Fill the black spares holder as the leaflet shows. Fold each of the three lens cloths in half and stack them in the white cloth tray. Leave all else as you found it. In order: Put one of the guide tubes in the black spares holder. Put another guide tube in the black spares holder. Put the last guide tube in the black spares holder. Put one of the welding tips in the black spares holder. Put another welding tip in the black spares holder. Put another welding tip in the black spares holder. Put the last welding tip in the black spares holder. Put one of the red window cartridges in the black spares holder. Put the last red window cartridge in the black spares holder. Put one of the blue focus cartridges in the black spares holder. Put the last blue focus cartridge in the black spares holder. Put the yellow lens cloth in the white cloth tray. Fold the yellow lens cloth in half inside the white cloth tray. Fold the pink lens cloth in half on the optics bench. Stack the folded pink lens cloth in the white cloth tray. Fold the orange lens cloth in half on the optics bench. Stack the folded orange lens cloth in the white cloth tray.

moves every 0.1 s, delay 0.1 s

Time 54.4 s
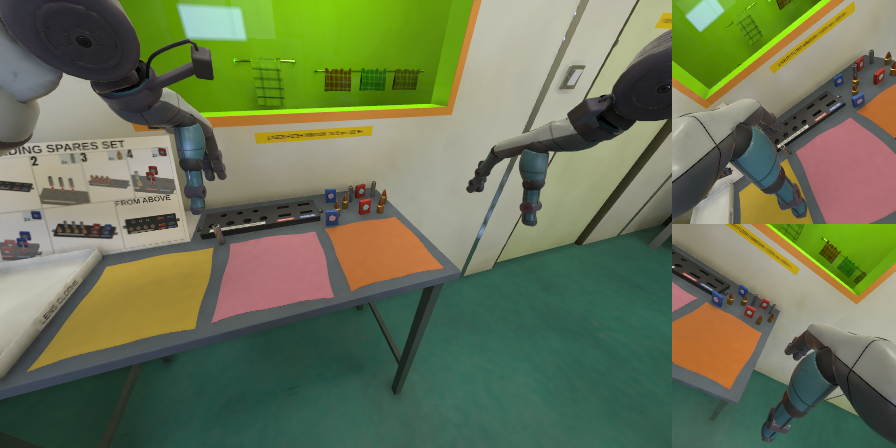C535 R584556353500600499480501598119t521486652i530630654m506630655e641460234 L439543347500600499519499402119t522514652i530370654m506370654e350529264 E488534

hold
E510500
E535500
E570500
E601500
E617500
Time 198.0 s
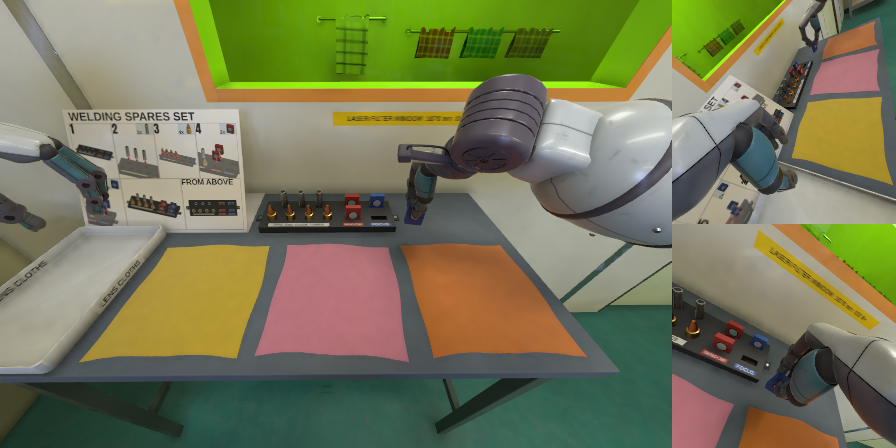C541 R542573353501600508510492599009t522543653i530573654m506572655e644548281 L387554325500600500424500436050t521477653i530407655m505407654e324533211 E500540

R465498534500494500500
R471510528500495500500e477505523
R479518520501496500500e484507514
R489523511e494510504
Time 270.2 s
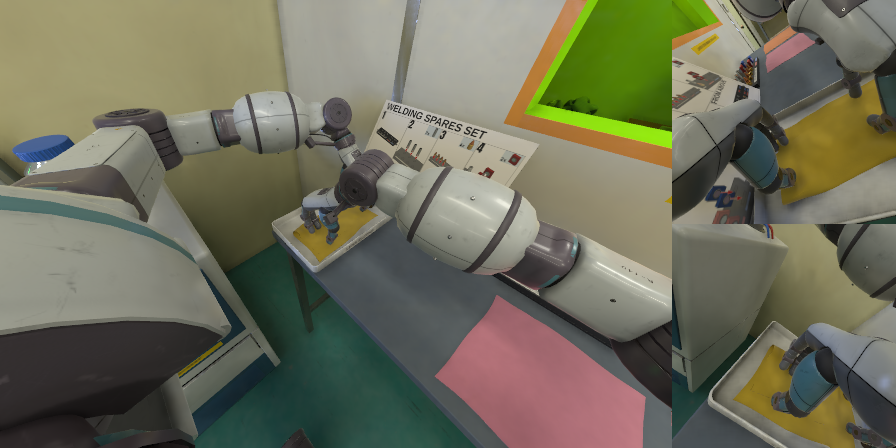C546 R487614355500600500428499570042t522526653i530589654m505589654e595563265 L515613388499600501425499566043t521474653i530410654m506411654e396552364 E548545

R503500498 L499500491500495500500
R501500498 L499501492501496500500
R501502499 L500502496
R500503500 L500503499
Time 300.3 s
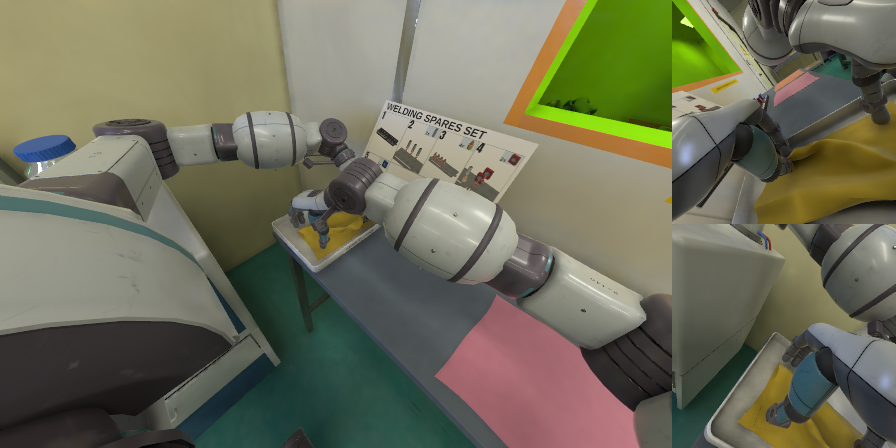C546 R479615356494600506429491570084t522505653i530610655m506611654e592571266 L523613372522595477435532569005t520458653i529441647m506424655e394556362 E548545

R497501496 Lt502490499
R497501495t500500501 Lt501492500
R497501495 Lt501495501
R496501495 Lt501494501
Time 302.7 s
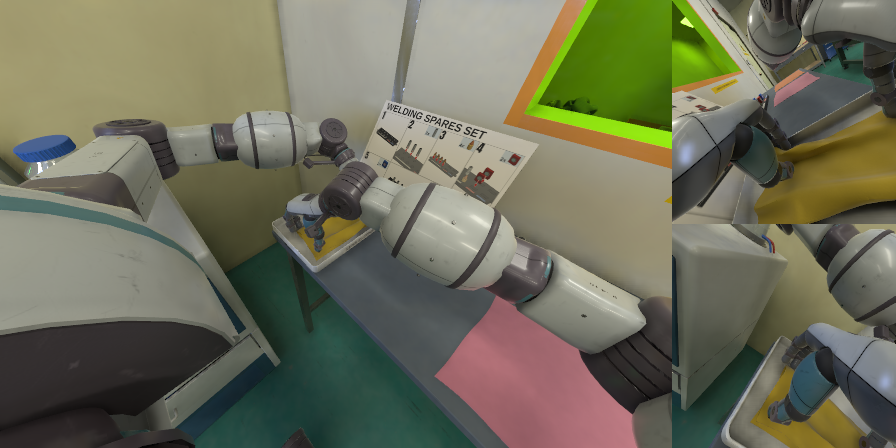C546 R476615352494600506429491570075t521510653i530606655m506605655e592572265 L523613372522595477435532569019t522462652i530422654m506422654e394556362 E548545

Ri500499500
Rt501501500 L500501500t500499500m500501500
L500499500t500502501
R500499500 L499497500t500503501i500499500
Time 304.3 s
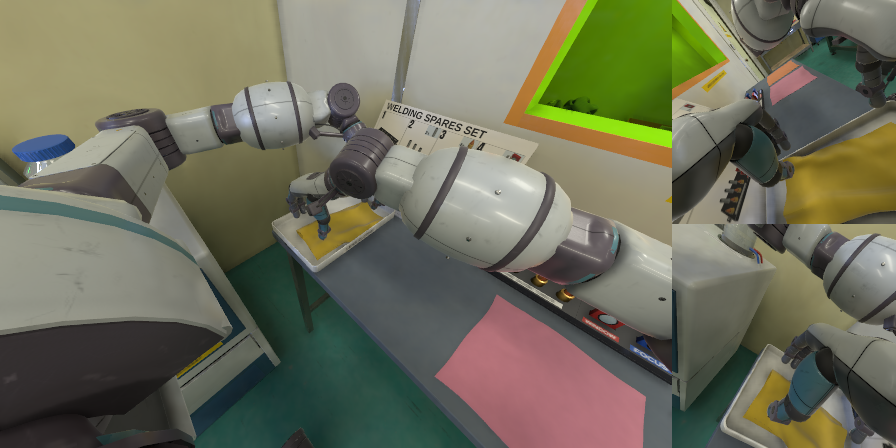C546 R481598349494600507433491574075t522511653i530606655m506606654e598556264 L523597372509599490434513574021t522463653i530421655m506421655e398552364 E548545

R504495498500501500500 L501494499502501502500
R502498499
hold
hold
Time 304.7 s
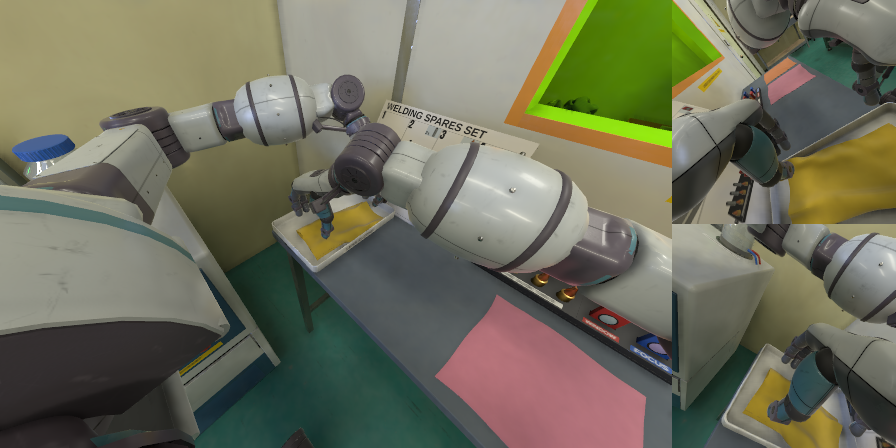C546 R483596348494600507434491575075t522511653i530606655m506606654e600555263 L524595372506600493434510575021t522463653i530421655m506421655e399552365 E548545

hold
L500501501t500501500i500498500m500499500
L500502502t500505500i500495500m500495500
L499504504t500508500i500492500m500492500
L498505506t500511500i500490500m500490500
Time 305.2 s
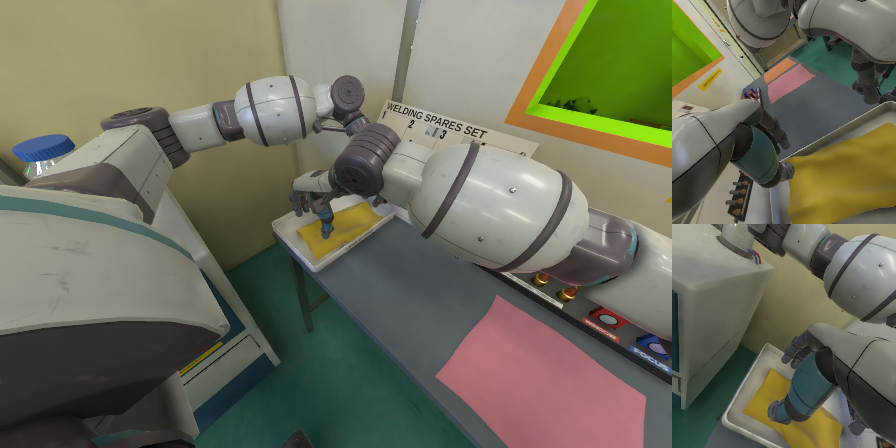C546 R483596348494600507434491575075t522511653i530606655m506606654e600555263 L524595373507600493434510575027t522466653i530418655m506418655e400552365 E548545

L498507508499500500500t500511500i500489500m500489500
L497508509499500499500t500511500i500489500m500489500
L497510509t500511500i500489500m500489500
L497511509499499499500t500512500i500489500m500489500
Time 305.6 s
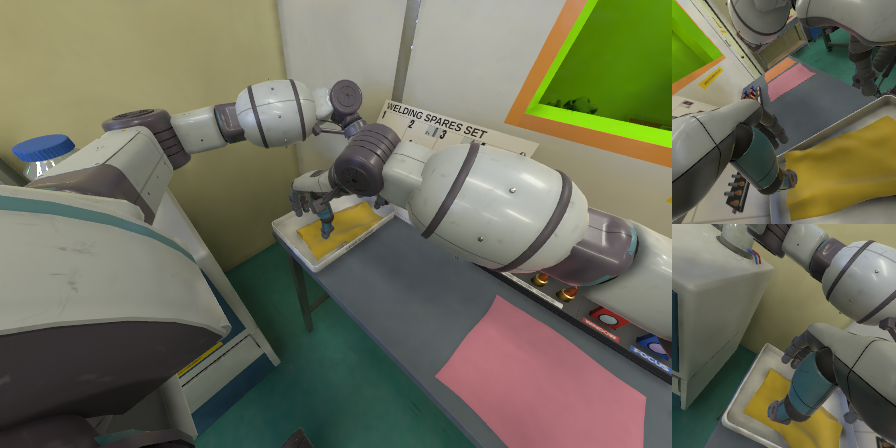C546 R483596348494600507434491575075t522511653i530606655m506606654e600555263 L523598376507599492434511575054t521479653i530404655m506404655e400553365 E548545

L498512508t500509500i500492500m500492500e500500500
L498513507499500499500
L499513506
L499515505499500499500
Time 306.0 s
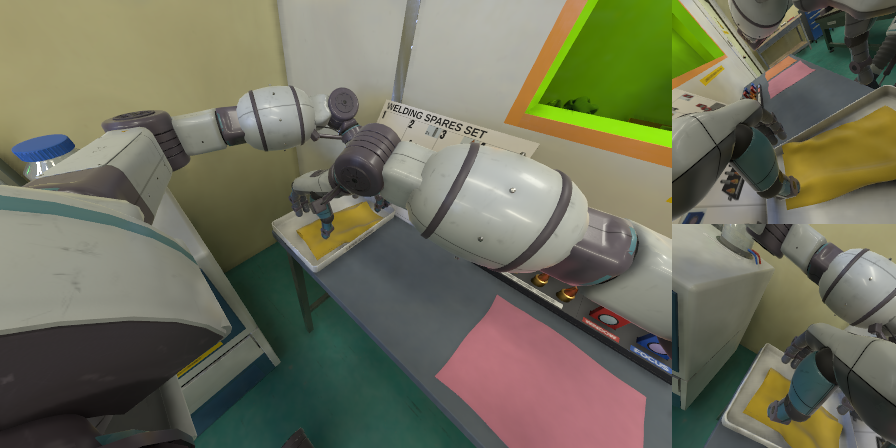C546 R483596348494600507434491575075t522511653i530606655m506606654e600555263 L522603379509599490434513574074t521489653i530395655m506395655e399553365 E548545

L499514503
L499513502
L500511500499500500500
L501509500
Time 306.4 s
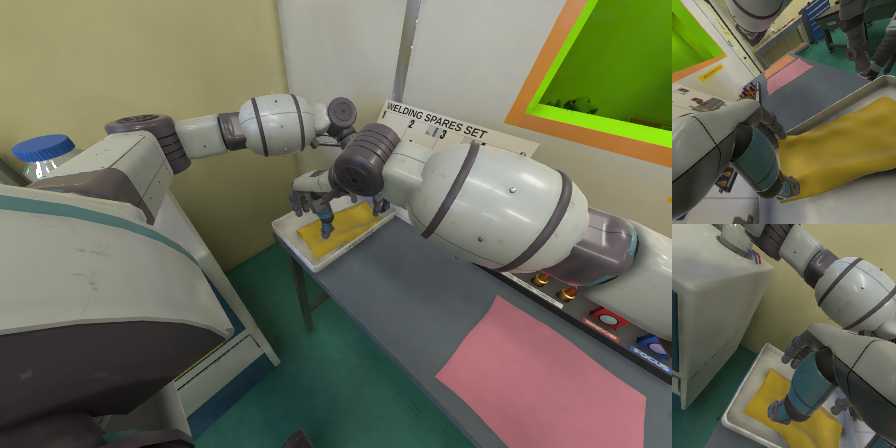C546 R483596348494600507434491575075t522511653i530606655m506606654e600555263 L522609380509599489434514574074t521489653i530395655m506395655e399555365 E548545

L501507500
L500505500500500499500
hold
hold
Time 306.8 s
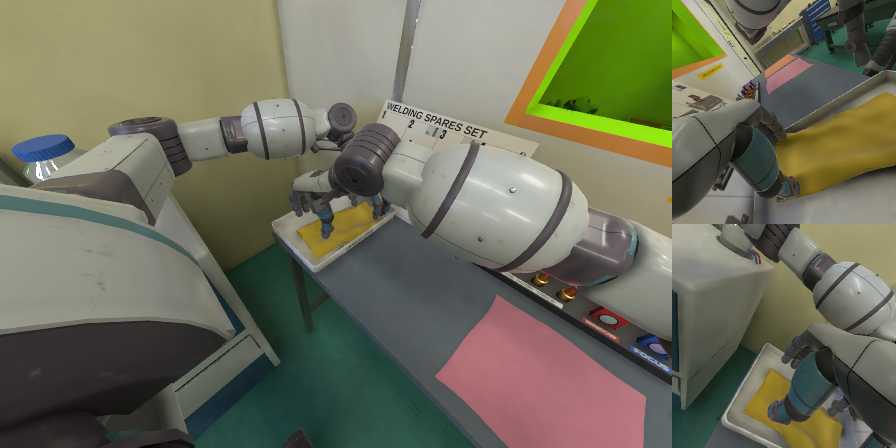C546 R483596348494600507434491575075t522511653i530606655m506606654e600555263 L522611380510599488434515574074t521489653i530395655m506395655e400556365 E548545

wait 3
L500501500
hold
L500501499
L500501500
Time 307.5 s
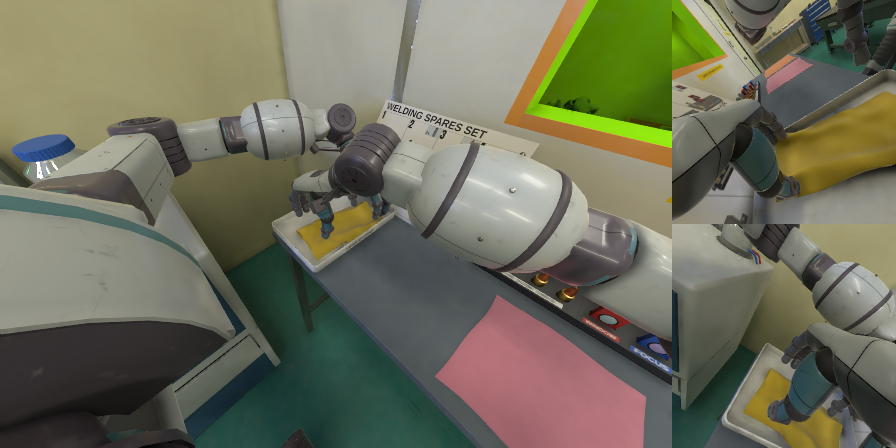C546 R483596348494600507434491575075t522511653i530606655m506606654e600555263 L522612380510599488434516574074t521489653i530395655m506395655e400556365 E548545

L499501501
L498501503
L496501504
L496501505
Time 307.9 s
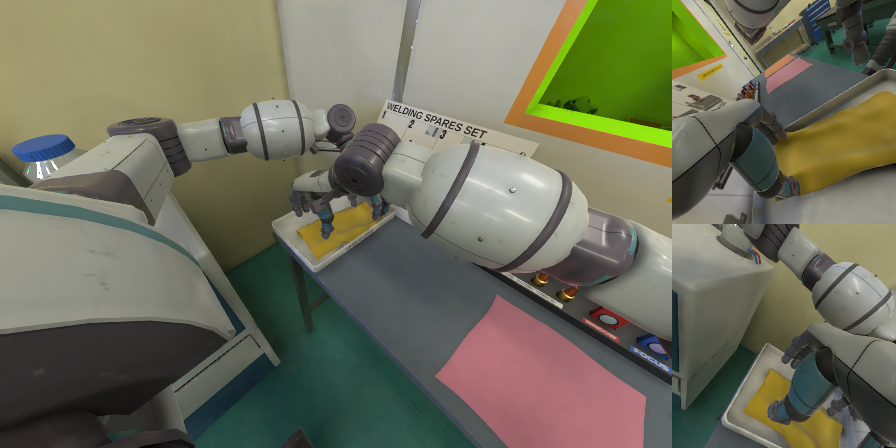C546 R483596348494600507434491575075t522511653i530606655m506606654e600555263 L521612380510599488434516574074t521489653i530395655m506395655e399556364 E548545

L496501505
L496501505
L495501506
L496500506
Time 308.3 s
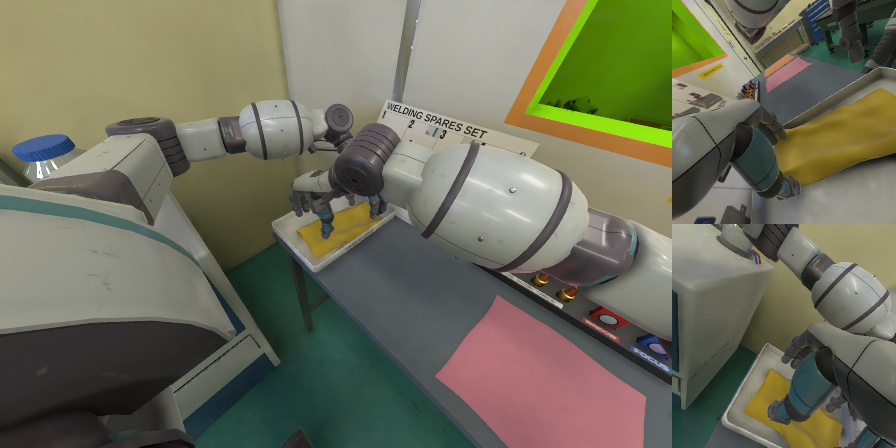C546 R483596348494600507434491575075t522511653i530606655m506606654e600555263 L520612382510599488434516574074t521489653i530395655m506395655e399556364 E548545

L496500505
L496501504
L495501505
L495501505
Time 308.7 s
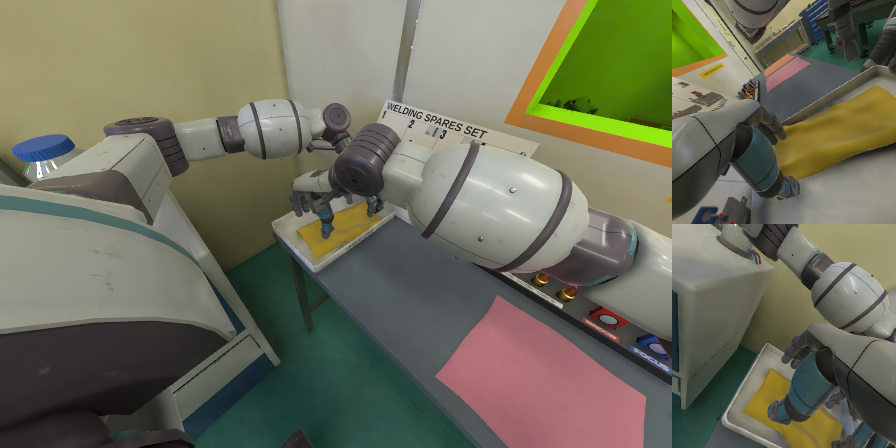C546 R483596348494600507434491575075t522511653i530606655m506606654e600555263 L518613384510599488434516574074t521489653i530395655m506395655e398556364 E548545

L496501505
hold
Lt500501500
hold
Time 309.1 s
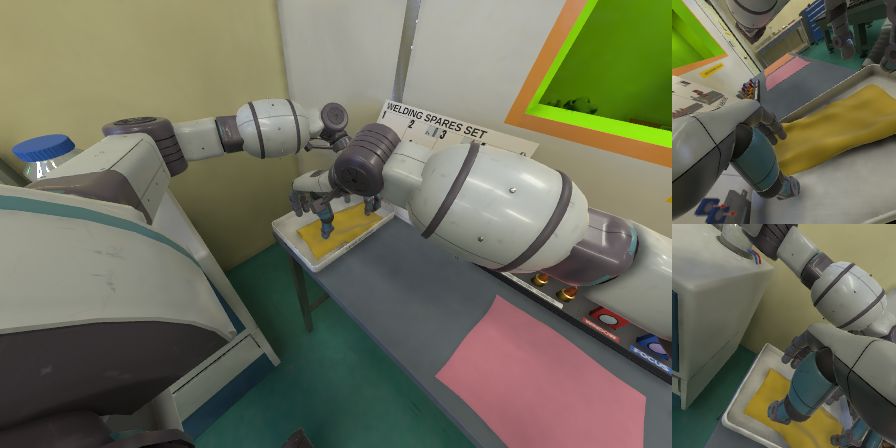C546 R483596348494600507434491575075t522511653i530606655m506606654e600555263 L517613386510599488434516574074t521489653i530395655m506395655e398556364 E548545

hold
L500496500t500497500i500502500m500502500
L500493500t500494500i500505500m500505500
L500493501501500501500t500490500i500508500m500509500
L499497501502500502500t500495500i500505500m500505500
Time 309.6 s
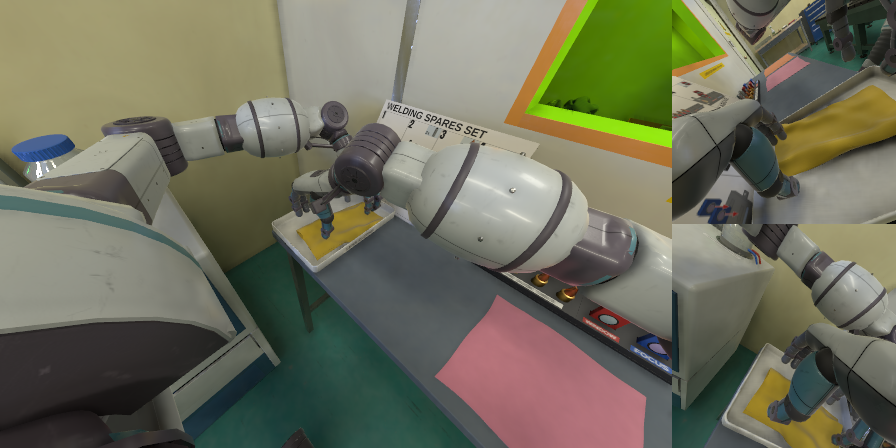C546 R483596348494600507434491575075t522511653i530606655m506606654e600555263 L517611386510599488434516574070t521487653i530397655m506397655e398556364 E548545

L497498502503500503500t500496500i500505500m500505500
L495498503504500504500t500497500i500504500m500504500
L493497505506500505500t500501500i500501500m500501500
L492498505507500506500t500495499i500504499m500502499
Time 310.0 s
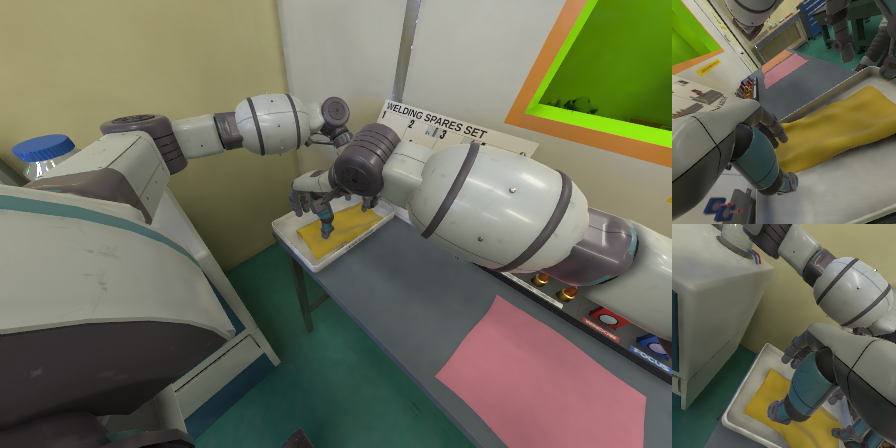C546 R483596348494600507434491575075t522511653i530606655m506606654e600555263 L516610387506600492434510574056t521480653i530404655m506404655e398555364 E548545

L491499505507500506500t500499500i500501500m500501500
L492501505506501505500t500498500i500502500
L495504504t500495500i500504500m500503500
L498506502t500500501i500499500m499500500
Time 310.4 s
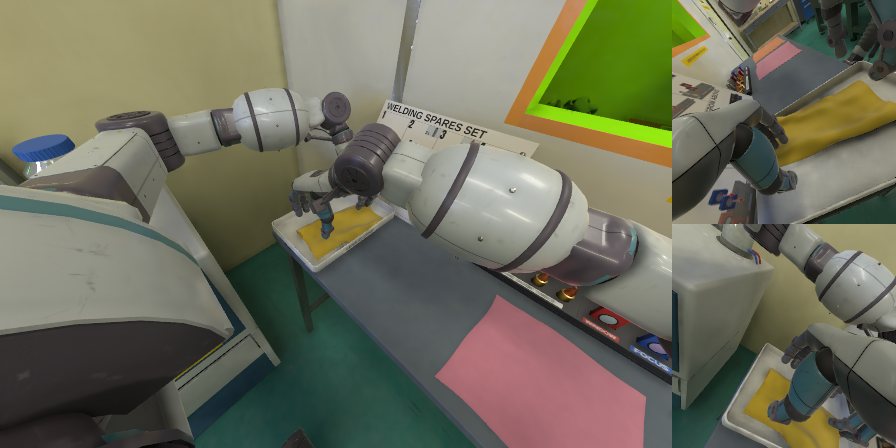C546 R483596348494600507434491575075t522511653i530606655m506606654e600555263 L512610390499600502434498575052t521478653i530406655m506406655e397553364 E548545

L499507500t500501500i500498500
L500505500m500499500
L500502500
hold
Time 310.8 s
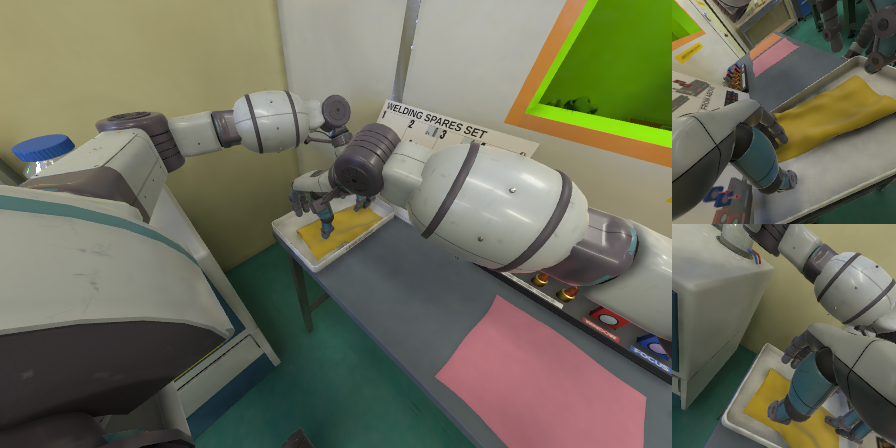C546 R483596348494600507434491575075t522511653i530606655m506606654e600555263 L511613390498600502434497575051t521478653i530406654m505406655e397554364 E548545

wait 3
L500501500
hold
hold
L500501500
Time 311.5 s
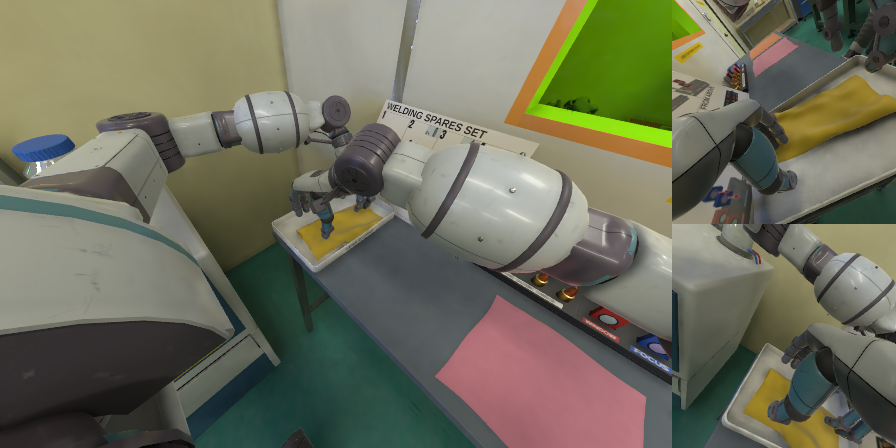C546 R483596348494600507434491575075t522511653i530606655m506606654e600555263 L511613390498600502434497575052t521478653i530406654m506406655e397554364 E548545

L499501501
L497501503
L496501505
L496501505
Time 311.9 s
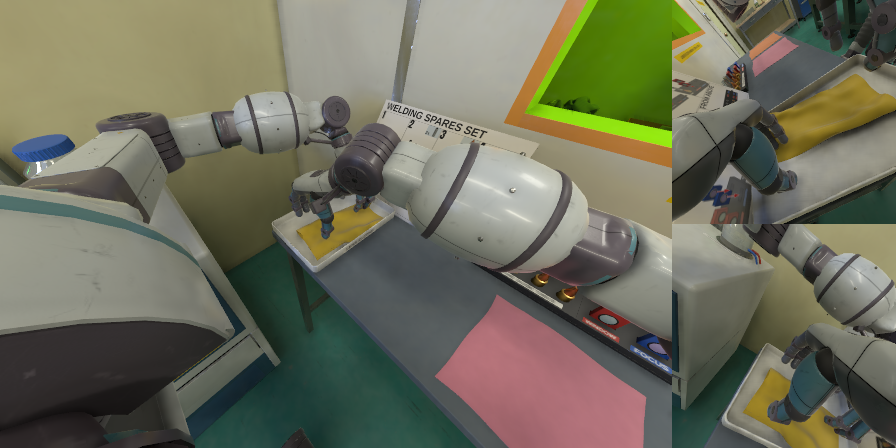C546 R483596348494600507434491575075t522511653i530606655m506606654e600555263 L510613391498600502434497575052t521478653i530406654m506406655e397554364 E548545

L496501505
L496500505
L495501505
L495501505
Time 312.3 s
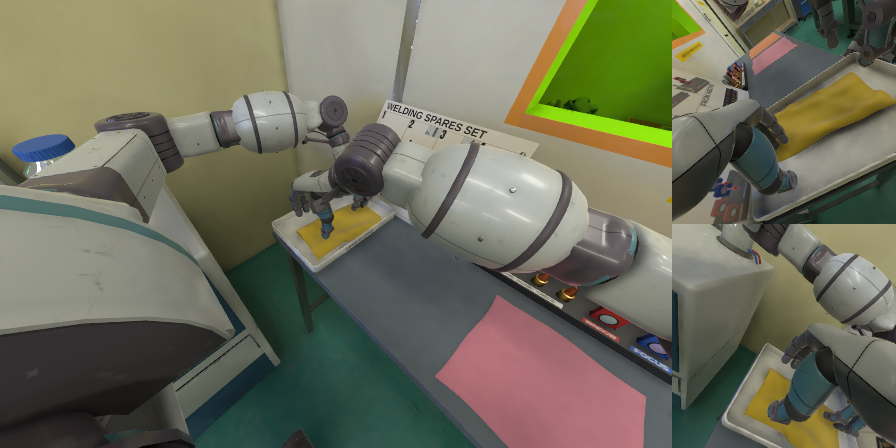C546 R483596348494600507434491575075t522511653i530606655m506606654e600555263 L509613393498600502434497575052t521478653i530406654m506406655e396554364 E548545

L496501505
L496501505
L497501504
hold
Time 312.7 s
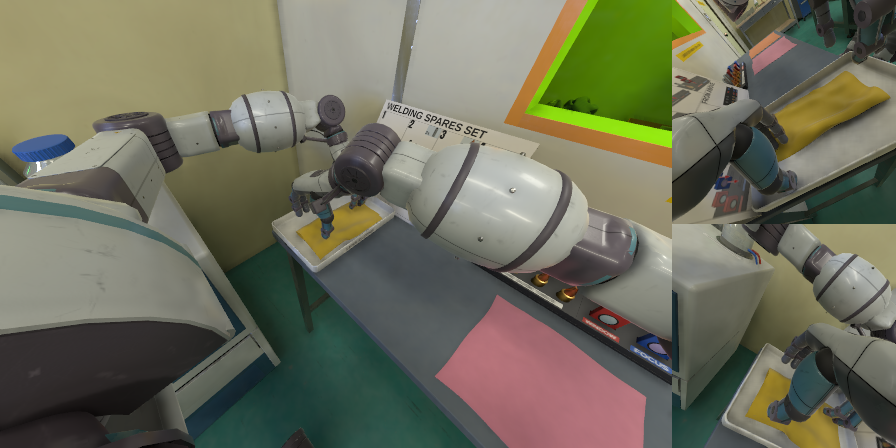C546 R483596348494600507434491575075t522511653i530606655m506606654e600555263 L507614395498600502434497575052t521478653i530406654m506406655e396553363 E548545

hold
L500500500
hold
E498500
E482500
E453500
E417500
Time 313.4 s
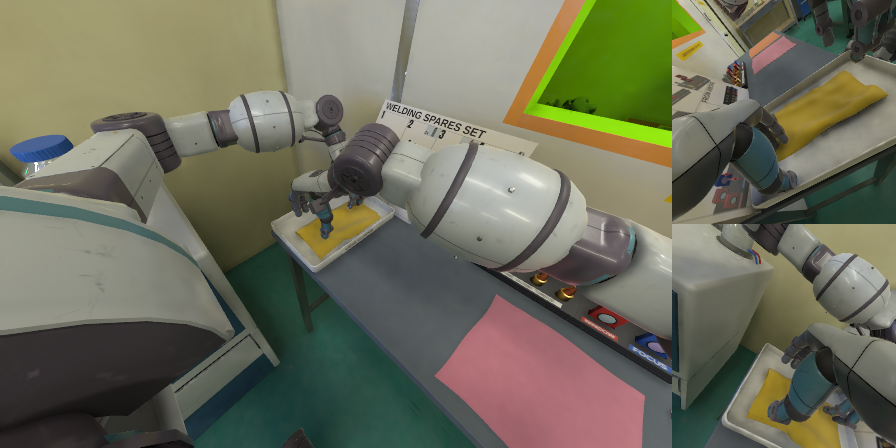C546 R480596348494600507432491573075t522511653i530606655m506606654e599555266 L502614395498600502432497573052t521478653i530406654m506406655e392553360 E546545

E388500
E373500
L500500500500500501500 E377500
E400500
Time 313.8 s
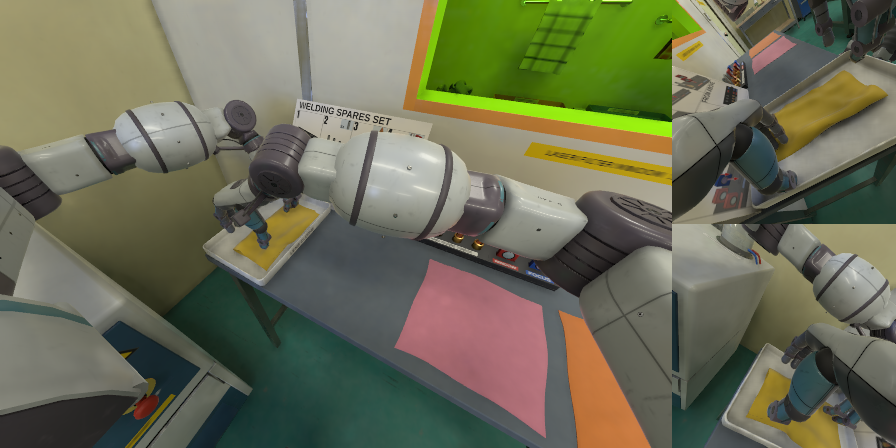C546 R439596334492600504411491544075t522511653i530606655m506606654e579555300 L443614387497600502410497544052t521478653i530406654m506406655e352553315 E525545

E436500
hold
hold
hold
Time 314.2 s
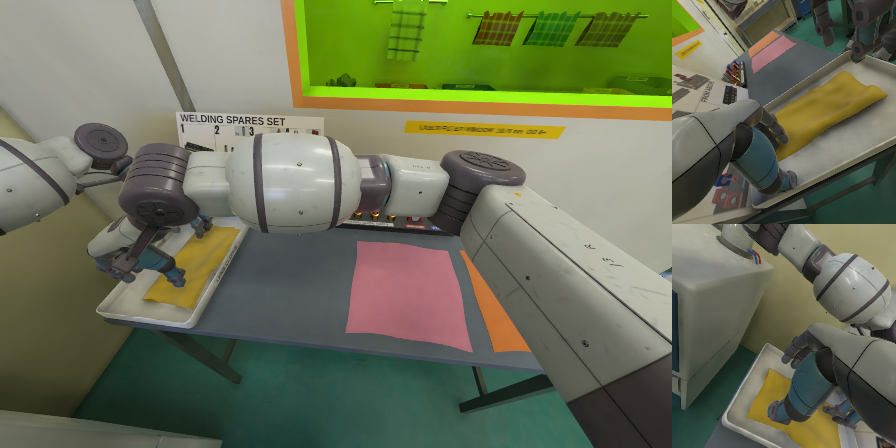C546 R407596308491600501401491511075t522511653i530606655m506606654e550555323 L393614359496600500401496511052t521478653i530406654m506406655e332553261 E506545

hold
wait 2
R503499500t500501500i500499500m500498500 L500498500t500502500i500499500m500498500
R507499500t500503500i500498500m500499500 L500494500t500505500i500495500m500495500
R513499500t500501500i500499500m500499500 L500491500t500508500i500492500m500492500
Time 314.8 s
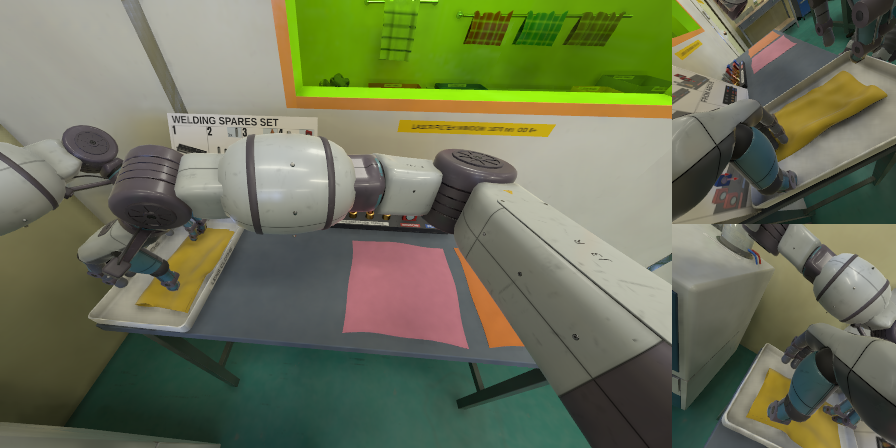C546 R406596307491600501401491510074t522511653i530605655m506606654e550555324 L391614358496600500401496510052t521479653i530405654m506406655e332553259 E505545

R518500500t500503500i500498500m500499500 L501488500t500509500i500492500m500492500
R525500501500501499500t500499500i501500500 L501483500t500508500
R530499501i501500500 L502476500
R533499501i500501500e531497497 L506469499t500501500
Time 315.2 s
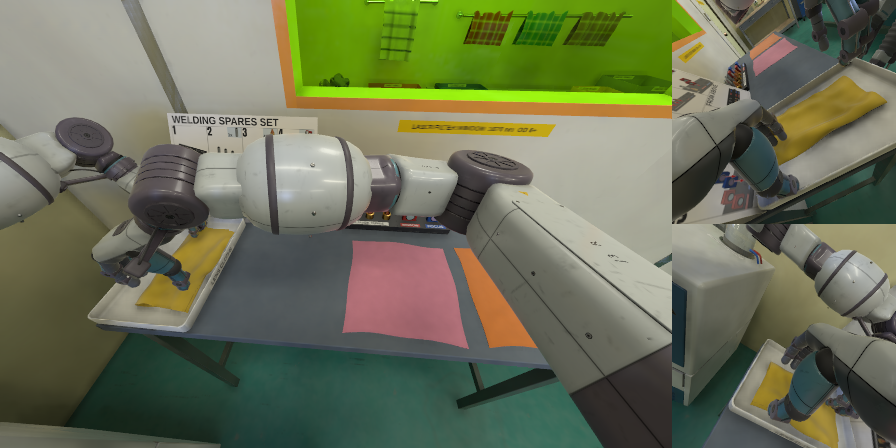C546 R413596307491600501401491510071t522513653i530604655m506605655e556556324 L391609358496600500401496510070t521487653i530397654m506397655e332553259 E505545

R535499500e534496496 L513466498
R535499500499500499500 L525473498500500499500
R536499501 L537484497
R535499501 L545493496
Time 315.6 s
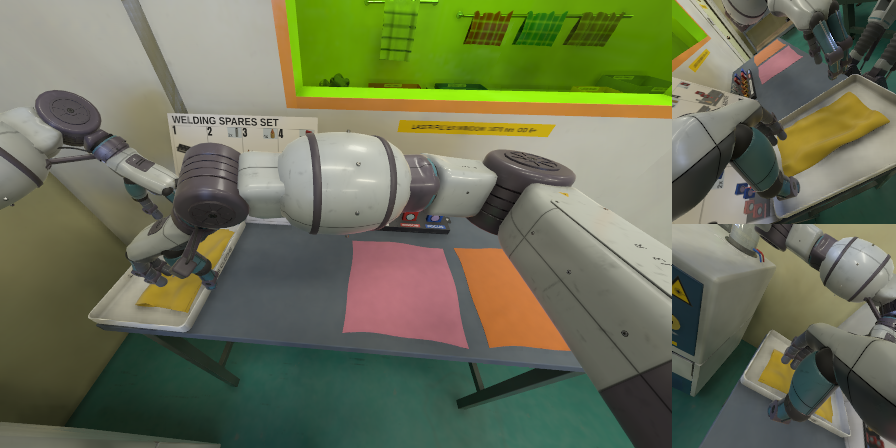C546 R427595307492600501401492511072t522512653i530604655m506604655e570555322 L396597357497600501401496510072t521489653i530396654m506396655e332551261 E505545

R535499501500501498500 L547497496e507504515
R535498501 L547498496500501499500e508503517
R535498501 L547498496
R536499501e535495488 L547499495
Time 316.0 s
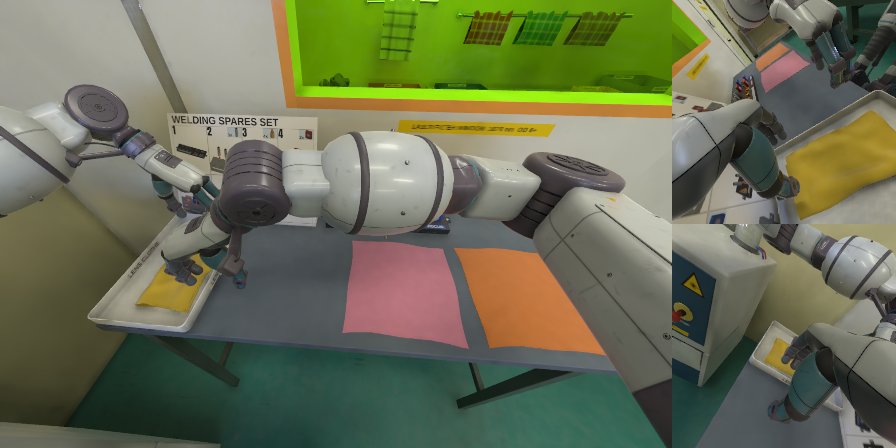C546 R441595307493600501401493512072t522512653i530604655m506604655e584554318 L415594355497600500401497511072t521489653i530396654m506396655e335552266 E505545

R535499501499500499500 L547499495
R535499501 L546499495
R535499501 L547499495500501499500
R536499500500501498500 L547499496
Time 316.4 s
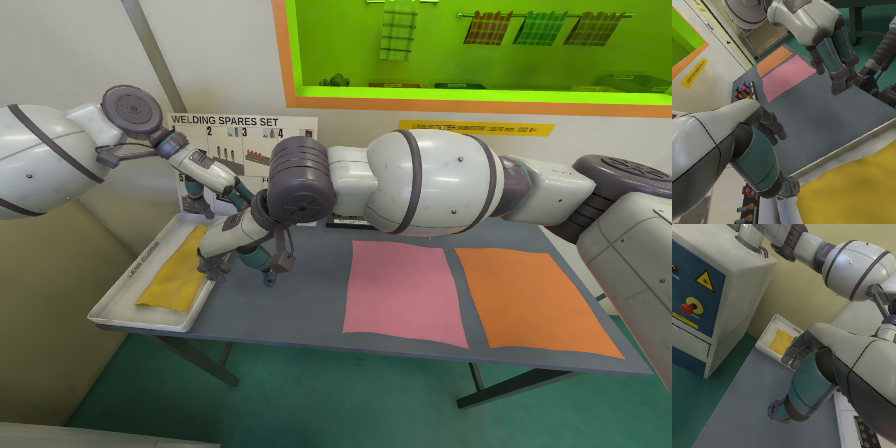C546 R455594308494600501401494512072t522512653i530604655m506604655e598553313 L433594353497600500401497511072t521489653i530396654m506396655e339556274 E505545

R536499500e533494483 L547498496e517507524
R535500499e533494481 L547498496e517505524
R535501498e533496479 L547499495500500499500e519506524
R535503497499500499500 L547499495e521508525
